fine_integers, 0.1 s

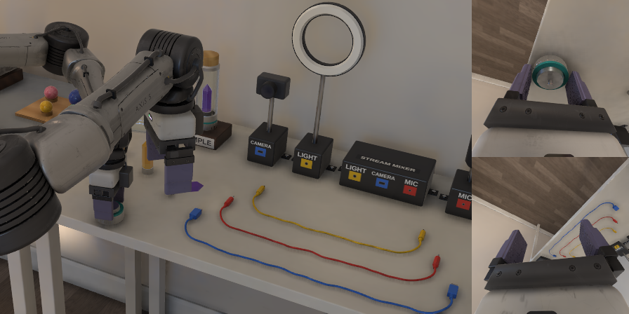R 457 -328 319, 0 0 -100, 0 100 0, 94. L 430 32 33, -1 0 -100, 49 87 0, 62. Base. Camera 216 -1191 828, 33 81 -48, 94 -34 6
45662,-32846,31852,-3,31413,-15,9400,42992,3218,3251,-7899,-30350,21,6157,0,0,0

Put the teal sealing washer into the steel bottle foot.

45667,-32843,31858,-4,31412,-14,9400,42991,3245,3264,-7904,-30393,23,7004,5,-10,2
